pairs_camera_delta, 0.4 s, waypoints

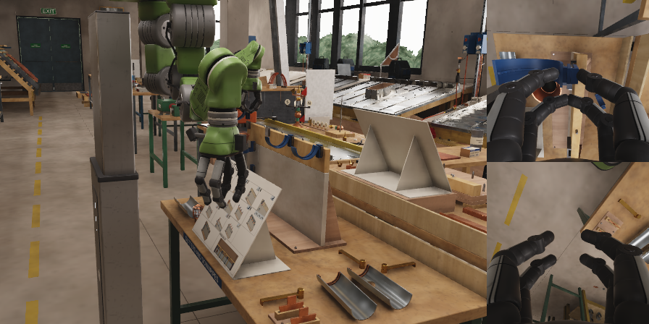R -44 72 967, -2 98 22, 54 -18 82, 33, tips 18 -24 146, 18 25 147, -18 24 147, -18 -24 146. L 22 -226 2054, -9 92 38, 92 -7 38, 20, tips 18 17 145, 18 -19 146, -18 -4 141, -18 5 141. Base. Camera 647, 2 -97 -22

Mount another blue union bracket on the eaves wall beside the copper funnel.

R: position x=+0 y=+0 z=+0 rotation rx=+0.0 ry=+0.0 rz=-0.1 grip=+1 thumb thumb_x=+0 thumb_y=+0 thumb_z=+0 index index_x=+0 index_y=+0 index_z=+0 middle middle_x=+0 middle_y=+0 middle_z=+0 ring ring_x=+0 ring_y=+2 ring_z=+0 | L: position x=+1 y=+10 z=+3 rotation rx=+0.0 ry=-0.5 rz=-0.2 grip=-15 thumb thumb_x=+0 thumb_y=-37 thumb_z=-23 index index_x=+0 index_y=+53 index_z=-41 middle middle_x=+0 middle_y=+36 middle_z=-28 ring ring_x=+0 ring_y=-37 ring_z=-29 | base forward=+1 left=+0 turn_left=+0.0
